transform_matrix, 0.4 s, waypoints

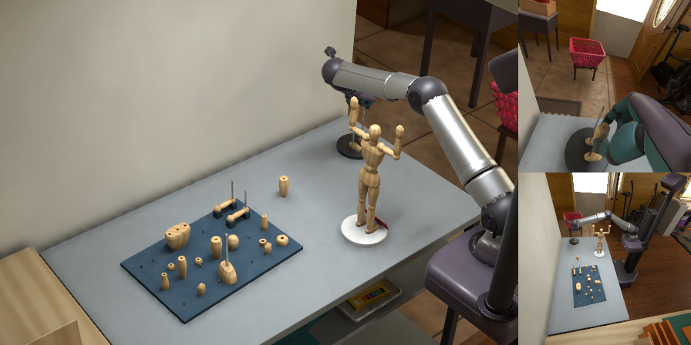R 757 -194 179, 34 -15 -93, -34 -94 3, 8, tips 16 32 124, 16 64 125, 6 45 63, -10 43 56, -22 42 51. Base. Camera -703 1328 1517, 62 -49 -61, -62 -79 0
matrix: 0.876 -0.343 0.338 0.757 -0.310 -0.939 -0.150 -0.194 0.369 0.027 -0.929 0.179; gripper: 0.008; thumb: 0.016 0.032 0.124; index: 0.016 0.064 0.125; middle: 0.006 0.045 0.063; ring: -0.010 0.043 0.056; little: -0.022 0.042 0.051
base: 0.000 0.000 0.000

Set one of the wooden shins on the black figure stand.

matrix: 0.873 -0.346 0.344 0.757 -0.314 -0.938 -0.147 -0.194 0.373 0.020 -0.928 0.099; gripper: 0.000; thumb: 0.018 0.045 0.120; index: 0.018 0.051 0.121; ring: -0.011 0.042 0.056; little: -0.021 0.041 0.052
